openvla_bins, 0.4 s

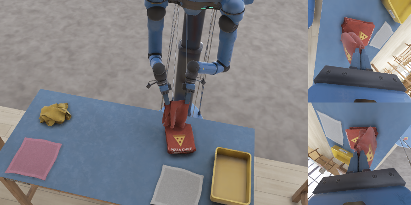R 82 -1 1870, 24 91 35, -11 -33 94, 7. L 205 -6 1877, -14 94 32, 11 33 -94, 6. Base. Camera 1691, 1 -64 -77

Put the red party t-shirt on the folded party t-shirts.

135 159 128 150 129 122 11 135 157 128 150 129 122 0 128 128 128
